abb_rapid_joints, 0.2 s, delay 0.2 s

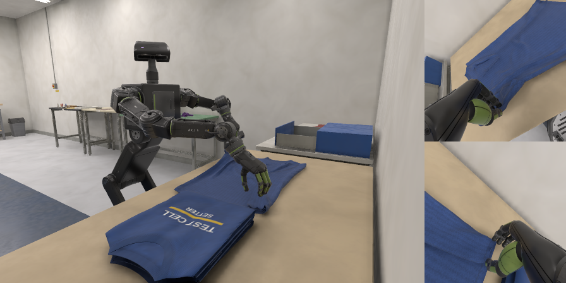R joints 72 19 -61 37 56 -53 10, 728 -234 871, 0 0 -100, 100 9 0, 40, tips 15 19 124, 21 75 125, 4 75 125, -13 75 122, -28 77 109. L joints 60 63 -61 134 59 -90 65, 378 220 926, -21 0 -98, -98 0 21, 0, tips 15 -38 125, 21 -52 126, 3 -46 124, -13 -47 122, -28 -49 109. Torso joints 403. Base. Camera 1027 -967 1202, -53 82 -21, 84 54 0
T_ROB_R: MoveAbsJ [72.3,19.4,-60.7,36.8,55.8,-53.1,9.8], vmax, fine, tool0;
T_ROB_R: g_MoveTo 40.3;
T_ROB_R: Set_thumb [15.1,19.5,124.2];
T_ROB_R: Set_index [20.8,74.7,124.9];
T_ROB_R: Set_middle [4.0,74.8,125.2];
T_ROB_R: Set_ring [-12.5,74.7,121.5];
T_ROB_R: Set_little [-27.7,76.7,108.7];
T_ROB_L: MoveAbsJ [60.0,62.6,-60.9,134.0,59.0,-90.3,64.8], vmax, fine, tool0;
T_ROB_L: g_MoveTo 0.0;
T_ROB_L: Set_thumb [15.1,-37.7,125.1];
T_ROB_L: Set_index [21.0,-51.7,126.0];
T_ROB_L: Set_middle [2.6,-46.0,124.5];
T_ROB_L: Set_ring [-12.6,-47.1,121.8];
T_ROB_L: Set_little [-27.6,-48.9,109.5];
Set_torso [403.5];
Set_base [0.0,0.0,0.0];

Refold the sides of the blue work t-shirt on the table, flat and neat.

T_ROB_R: MoveAbsJ [69.3,20.3,-60.4,38.7,55.1,-49.4,9.5], vmax, fine, tool0;
T_ROB_R: g_MoveTo 40.1;
T_ROB_R: Set_thumb [15.0,19.6,124.2];
T_ROB_R: Set_middle [3.7,74.9,124.7];
T_ROB_R: Set_little [-28.2,76.6,109.3];
T_ROB_L: Set_thumb [19.3,-72.1,108.2];
T_ROB_L: Set_index [19.0,-30.0,115.8];
T_ROB_L: Set_middle [4.6,-38.9,120.4];
T_ROB_L: Set_ring [-12.6,-47.9,121.8];
T_ROB_L: Set_little [-27.8,-49.2,109.4];
Set_base [-0.1,0.1,0.0];
